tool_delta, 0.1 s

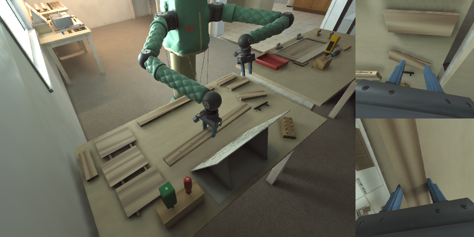R 119 718 634, 0 100 -1, -62 0 78, 55. L 434 654 1098, 15 92 -35, 92 0 38, 45. Base. Camera 782, -5 69 72, 100 7 0

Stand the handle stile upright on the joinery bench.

R479542487499499500490 L503498503500499500500 B500500500
